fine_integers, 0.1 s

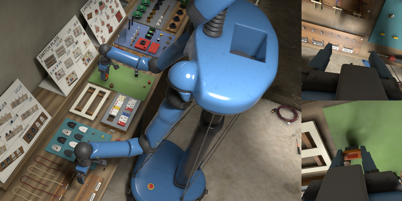R 578 -223 60, 0 0 -100, -6 -100 0, 43. L 405 456 127, 0 0 -100, 0 -100 0, 94. Base. Camera 84 985 1508, 9 -61 -79, -95 -28 11
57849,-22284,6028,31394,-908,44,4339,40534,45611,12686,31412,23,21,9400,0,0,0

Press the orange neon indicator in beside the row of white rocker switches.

56939,-20510,9481,31416,549,-22,3401,40506,45620,12721,31412,23,30,9400,-1,-12,-1
